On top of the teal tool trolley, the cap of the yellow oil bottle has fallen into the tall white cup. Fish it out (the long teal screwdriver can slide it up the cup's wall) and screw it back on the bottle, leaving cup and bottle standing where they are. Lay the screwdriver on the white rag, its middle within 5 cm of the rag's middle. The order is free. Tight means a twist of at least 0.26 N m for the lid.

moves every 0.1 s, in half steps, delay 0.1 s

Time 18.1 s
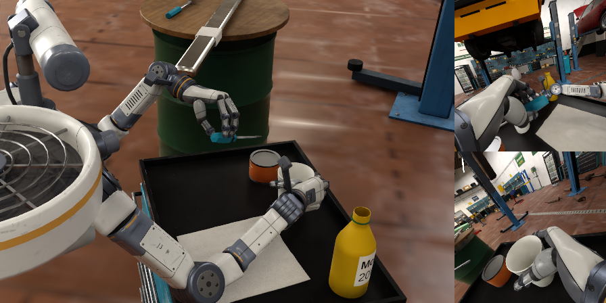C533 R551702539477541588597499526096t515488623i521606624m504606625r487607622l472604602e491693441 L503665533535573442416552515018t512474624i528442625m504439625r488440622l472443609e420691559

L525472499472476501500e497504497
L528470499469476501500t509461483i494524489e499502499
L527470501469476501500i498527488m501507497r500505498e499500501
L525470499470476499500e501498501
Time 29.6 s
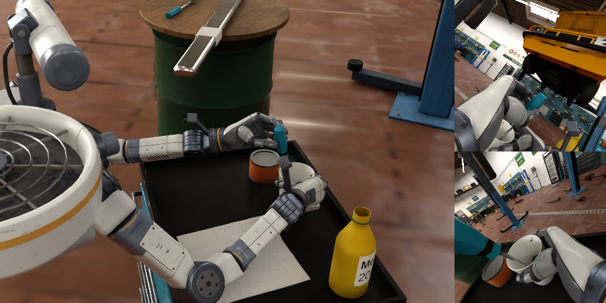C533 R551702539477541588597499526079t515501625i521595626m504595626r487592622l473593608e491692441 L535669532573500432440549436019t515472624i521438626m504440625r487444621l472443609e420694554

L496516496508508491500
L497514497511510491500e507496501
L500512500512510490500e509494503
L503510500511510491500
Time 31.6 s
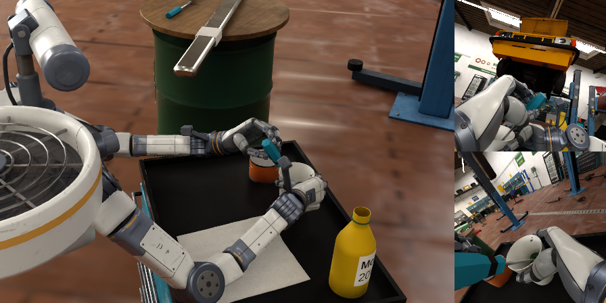C533 R551702539477541588597499526079t515501625i521595626m504595626r487592622l473593608e492693441 L530673528559507419442573465019t516472624i521437626m504440625r487445621l472443609e423690558

hold
L500500503
hold
L500500503
hold
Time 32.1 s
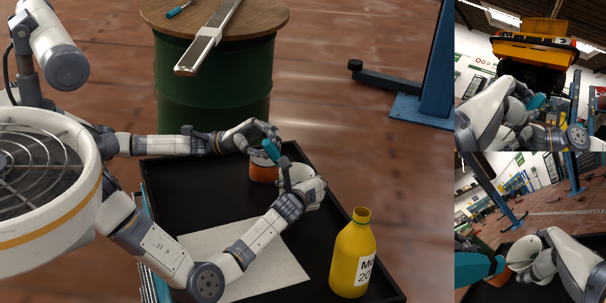C533 R551702539477541588597499526079t515501625i521595626m504595626r487592622l473593608e492693441 L530673529559507419442573465019t516472624i521437626m504440625r487445621l472443609e423690558

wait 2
L499502499501502499500
L497502497506502497500
L494502494508504494500
L490502493511506494500
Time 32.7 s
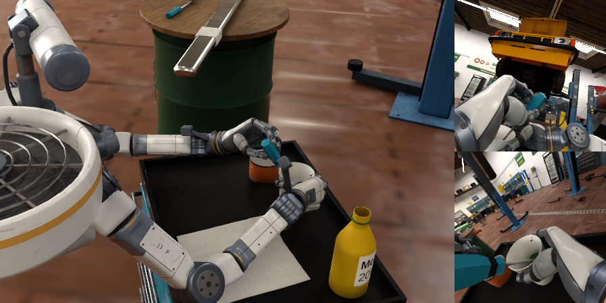C533 R551702539477541588597499526079t515501625i521595626m504595626r487592622l473593608e492693441 L530674529558508419442574466019t516472624i521437626m504440625r487445621l472443609e423689558

L490502490513506493500
L490502490513504493500
L490502490513506493500
L490502493513506493500
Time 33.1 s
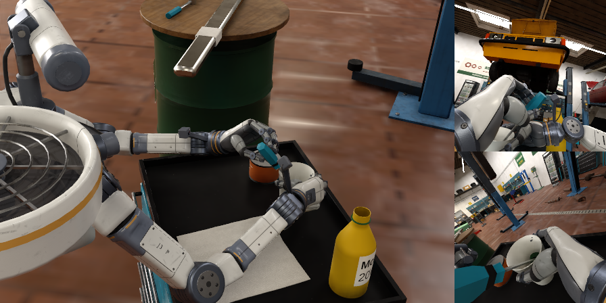C533 R551702539477541588597499526079t515501625i521595626m504595626r487592622l473593608e492693441 L527674527555512418445580475019t517472624i521437626m504441625r487446620l472443609e423689559

L490502493513506493500
L488504492514506491500
L488502492512506490500
L488502492511506491500
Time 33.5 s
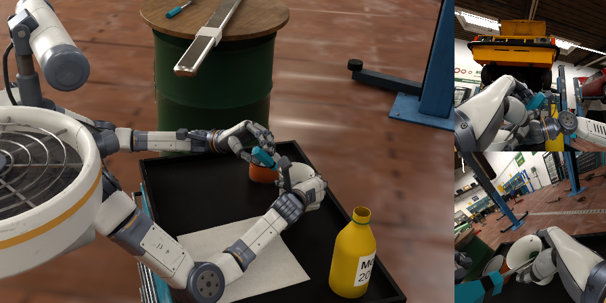C533 R551702539477541588597499526079t515501625i521595626m504595626r487592622l473593608e492693441 L525675525552517416448584485019t517472624i521437626m504441625r487446620l472443609e423687561

L490502490513506493500
L491502492513506493500
L493500493508504494500
L496500496506502497500
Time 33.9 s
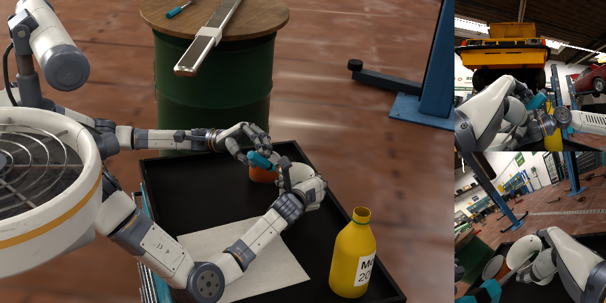C533 R551702539477541588597499526079t515501625i521595626m504595626r487592622l473593608e492693441 L523676523550522416453588495019t517472624i521437626m504441625r487446620l472443609e424686561

L497500497
hold
hold
hold
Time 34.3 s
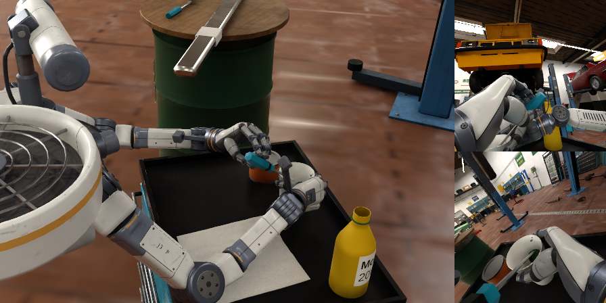C533 R551702539477541588597499526079t515501625i521595626m504595626r487592622l473593608e492693441 L522676523549523416454589498019t517472624i521438626m504441625r487446620l472443609e423686562

L500502500501502499500
L497504497506502497500
L494504494510502496500
L493506493513502495500
L493506493514504494500
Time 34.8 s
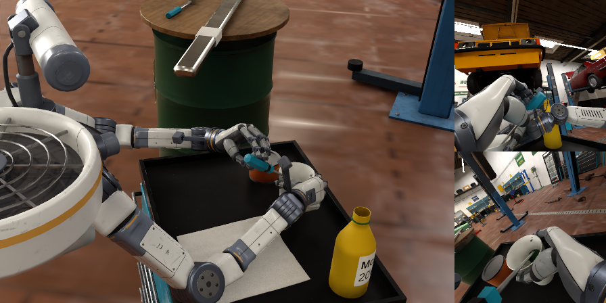C533 R551702539477541588597499526079t515501625i521595626m504595626r487592622l473593608e492693441 L521677522548526416455589502019t517472624i521437626m504441625r487446620l472443609e423686562

L491508495514504494500
Ri501489501 L491508495514502494500
L491508492514502494500
L493508493517504494500
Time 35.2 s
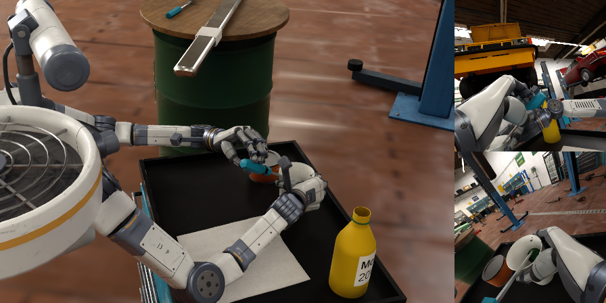C533 R551702539477541588597499526079t515501625i521595626m504595626r488593622l473593608e492693441 L519679521548532418459590512019t517472624i521437626m504441625r487446620l472443609e423685564

L493508493517504494500
L493510493514502494500
L493510493513502495500
L494506494510502496500
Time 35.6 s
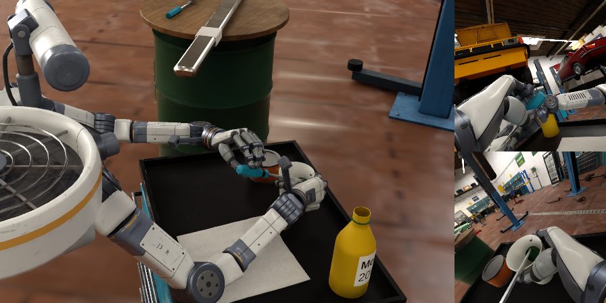C533 R551702539477541588597499526079t515501625i522595626m504595626r488593622l473593608e491693441 L518681519547539421463590523019t517472624i521437626m504441625r487447620l472443609e422683565

L497504497507502496500
L499502499504502498500
hold
Rt502513500i498490501
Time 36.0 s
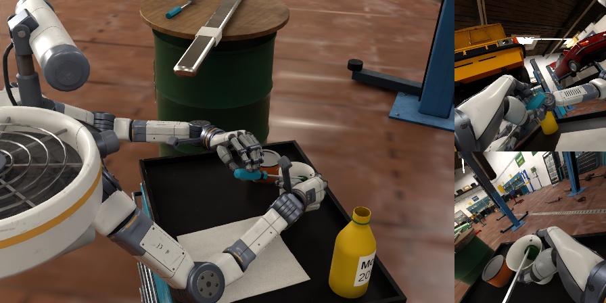C533 R551702539477541588597499526079t515501625i522595626m504595626r488593622l473593608e491693441 L517682519547543423466589529019t517472624i521437626m504441625r487447620l472443609e422683566

hold
hold
L499500499501500499500
L499502499506500497500
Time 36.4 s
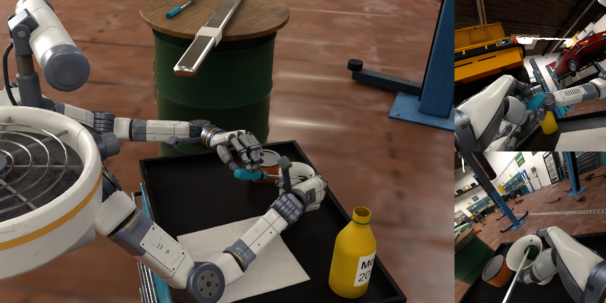C533 R551702539477541588597499526079t515501625i521595626m504594626r487592622l473593608e492693441 L517682519547543423465589529019t517472624i521437626m504441625r487447620l472443609e422683566

L496506496510500496500
L494508494511502494500
L494510494514502494500
L494510494514502494500
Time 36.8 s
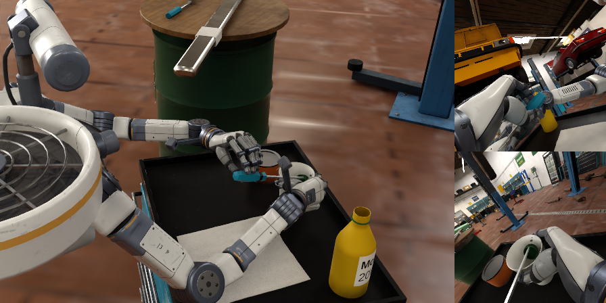C533 R551702539477541588597499526079t515501625i521595626m504594626r487592622l473593608e491693441 L516683518548546425468588534019t517472624i521437626m504441625r487447620l472443609e422682566

L494510494514502494500
L494510494514502494500
L496510496517502494500
L496508496515502495500
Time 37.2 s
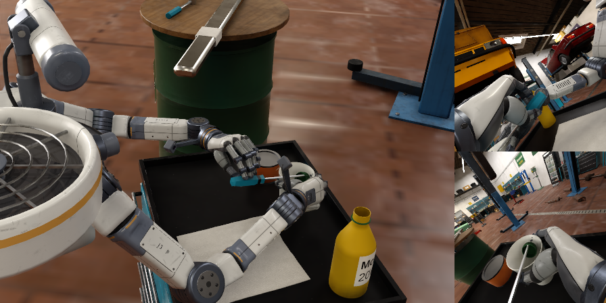C533 R551702539477541588597499526079t516501625i521595626m504594626r487592622l473593608e491693441 L514686517549552430472585544019t517472624i521437626m504441625r487447620l472443609e421681568

L496508496515502495500
L494510494517502494500
L494510492520502491500
L493506490521502492500
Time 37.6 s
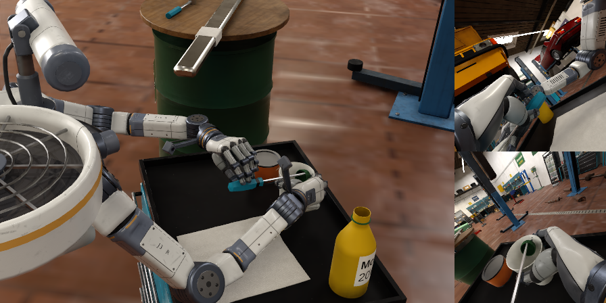C533 R551702539477541588597499526079t516501625i521595626m504594626r487592622l473593608e491693441 L513689516550558436476580554018t517472624i521437626m504441625r487447620l472443609e421680569

L491498492524500492500
L493488493524500492500
Rt500514501 L493480490524500492500
L493478490524500492500
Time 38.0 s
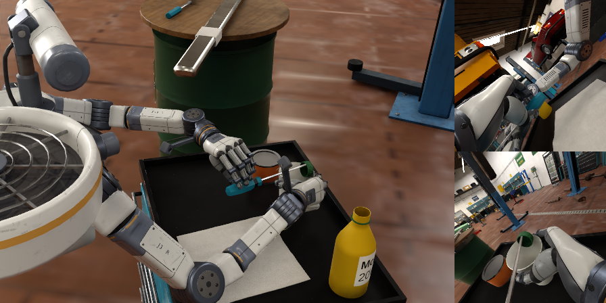C533 R551702539477541588597499526079t516500625i521595626m504594626r488592622l473593608e491693441 L512688515553566446481571568018t516472624i521438626m504440625r487447620l472443609e420676572

L494482494518500492500
L496488496513500495500
hold
hold
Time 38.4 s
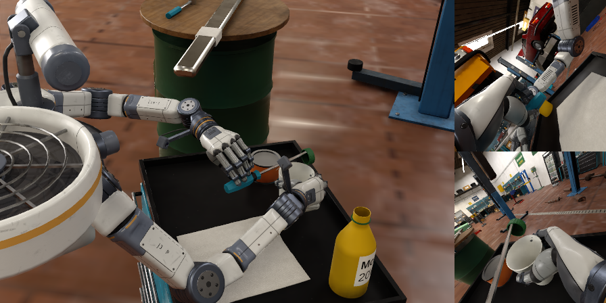C533 R551702539477541588597499526079t515500625i521595626m504594626r487592622l473593608e491693441 L511685514556570456484562577018t516472624i521438626m504440625r487447620l472443609e420670576

hold
hold
Rt500510501i500492501m500498500 L496498502503502500500
Rt500503500i500497500m500499500 L490496504504504501500
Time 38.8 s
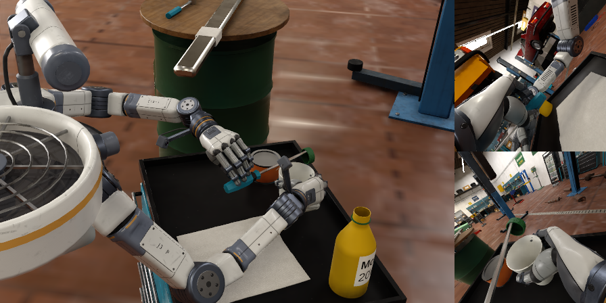C533 R551702539477541588597499526079t515500625i521595626m504594626r487592622l473593608e491693441 L511685514556570456484561577018t516472624i521438626m504440625r487447620l472443609e420669576

Rt500499500i500501500m500501500r500501500l500501500 L483494509507508501500
Rt500497500i500503500m500504500r500504500l500503499 L475490512510512501500
Rt500496500i500505500m500506500r500506500l500504498 L464488518514514502500
Rt500490499i500507500m500511500r500513500l499510495 L455486521518518504500
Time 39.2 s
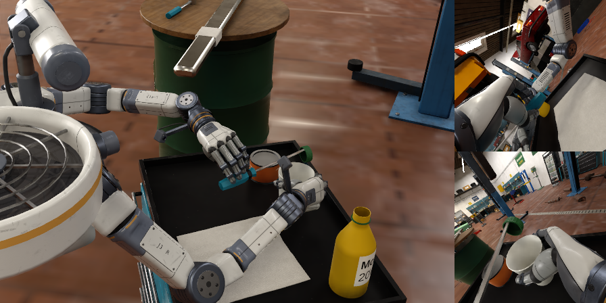C533 R551702539477541588597499526084t515497625i521597625m504596626r487594622l473594607e491693441 L507684516553573457488557581018t516472624i521438626m504440625r487447620l472443609e419667578

R500496494i500506499l500507497 L453488524520520505500
R504492487i500505499l499507497e504492484 L451488525521522507500
R506486476 L453490527521522507500
R508480469i500501500l500502499 L453490527521522507500
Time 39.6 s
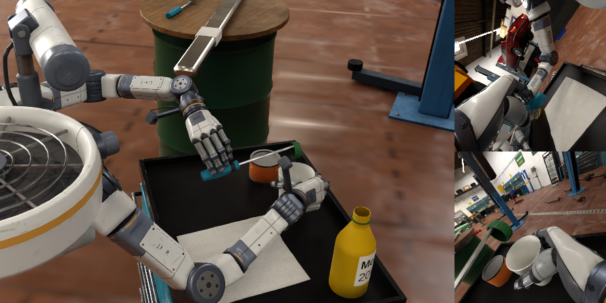C533 R551702537477541588597499526096t515488623i521605624m504606626r487606622l472603603e492692440 L497681521544581461498545590018t516472624i521438626m504440625r487447620l472443609e415659582

R509476459 L454490528521524507500
R512472453 L455492529523524505500
R506472456501496501500 L460494528523522505500
R498468462504492501500 L461494529524522504500
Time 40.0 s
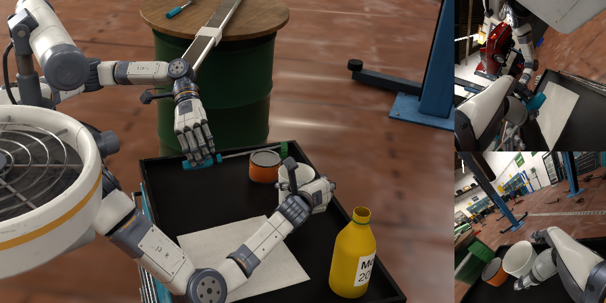C533 R553696529477541588597499526096t515488623i521606624m504606626r487606622l472604602e493690433 L486679527534588468512530595018t516472624i521438626m504440625r487447620l472443609e414653584

R484468468506486506500 L464494529523522502500
R471466472507478507500 L464492529521522501500
R461464480512474508500 L467494529521520501500
R457462484513470510500 L470494529523520499500
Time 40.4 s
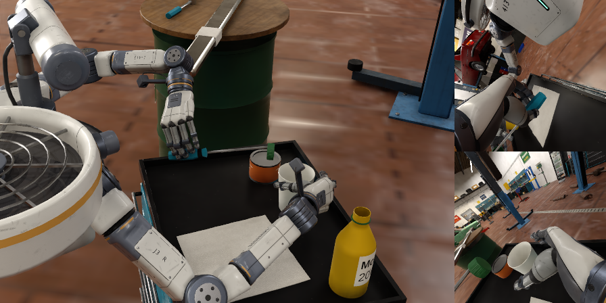C533 R549689521467536587594500535096t515488623i521606624m504607626r487606622l472604602e493687427 L478678534528594478527514595018t516472624i521438626m504440625r487447620l472443609e412648585

R456464486513468510500 L471494528523522497500
R456464486513470510500 L472494526523522497500
R454464484513470510500 L474496528523520497500
R454464484513470510500 L475494529521520495500
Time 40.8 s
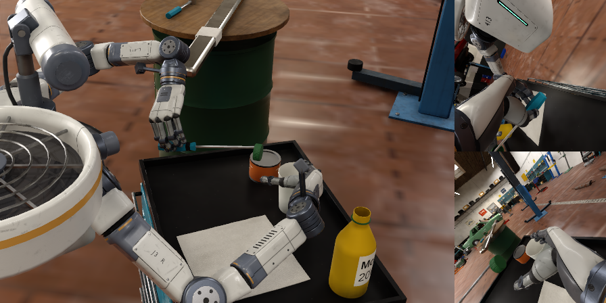C533 R539680518446525580583502555096t515488623i521606624m504607626r487606622l472604602e493687426 L471677541527596490542498591019t516472624i521438626m504440625r487447620l472443609e411643585

R454464487513470510500 L477494527521522495500
R454464490513470510500 L479494527521522492500
R459474494509474508500 L481496526521522492500
R462484500507480507500 L484496526520520491500
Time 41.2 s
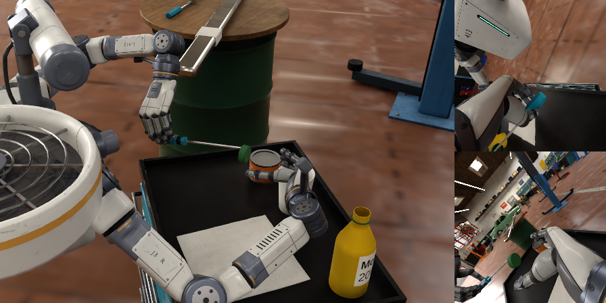C533 R528672514428513568569500573096t515488623i521606624m504607626r487606622l472604602e493687427 L466676548530595501556482581019t515472624i521438626m504440625r487447620l472443609e409640586

R462494508504488504500 L485496524520520491500
R465504516 L485496522518518490500
R471508519501498501500 L489496517514514491500
R476510516 L492496514511512494500
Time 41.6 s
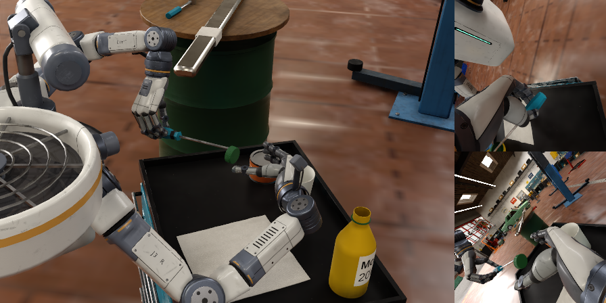C533 R520670515421509561561500579096t515488623i521606624m504607626r487606622l472604602e492688428 L463675553537592509565467568019t515472624i521438626m504440625r487446620l472443609e406638587

R483508512 L495498509508508497500
R490504507 L497498506504504498500
L497500503501502499500
R499500501 L499500501
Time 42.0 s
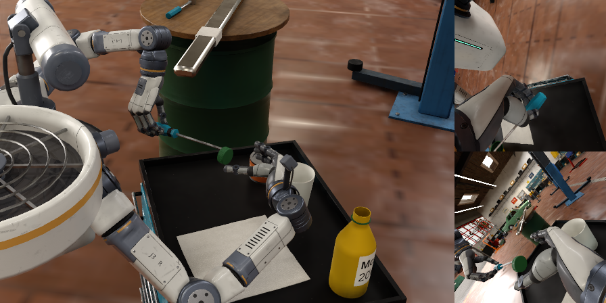C533 R516671518421508561561500579096t515488623i521606624m504607626r487606622l472604602e490690428 L462674555541591513569461561019t515472624i521438626m504440626r487446620l472443609e404638587

hold
hold
hold
hold
Ri501500500r500492501l500499501
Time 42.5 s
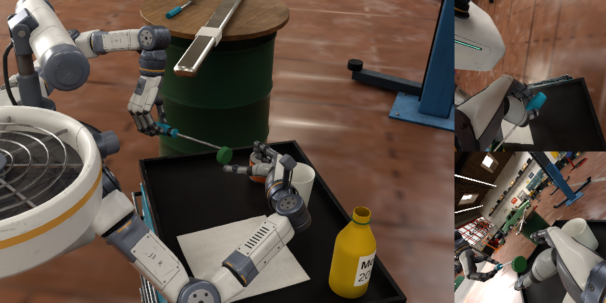C533 R516671518421508561561500579096t515488623i521606624m504607626r487606622l472604602e490690428 L461674556541590512569460561019t515472624i521438626m504440626r487446620l472443609e404638587

Rm501500499r500462496l501480507
Ri502500500m502500500r502438470l505449499
Rm502500500r503448450l507439471
Rr502476452l505460452
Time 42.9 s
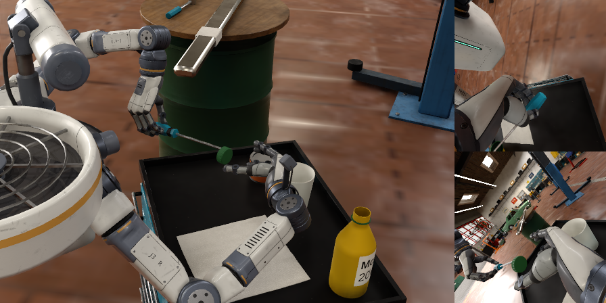C533 R516671518421508561561500579096t515488623i523606624m505607625r488551604l475564607e490690428 L461674556541590512569460561019t515472624i521438626m504440626r487446620l472443609e404638587

Rr501496475l502488465
Rl500500486
Rr500500498l501500498
Rl501500498
hold
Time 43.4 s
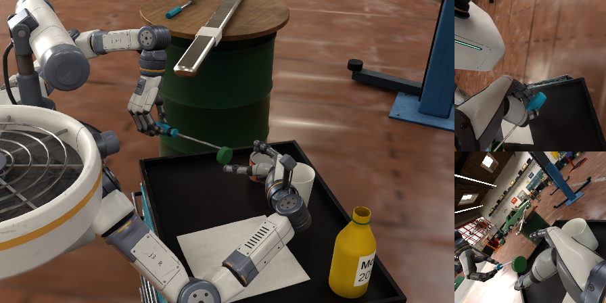C533 R516671518421508561561500579096t515488623i523606624m506607625r490540567l479538563e490690428 L461674556541590512569460561019t515472624i521438626m504440626r487446620l472443609e404638587

Rl500500498
Rl500500498
hold
hold
Rl500501499
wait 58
R496502499500504500500t500504501i500497501m500497500
R489504497501508501500t500518502i500485501m500488500
R480506495504512504500
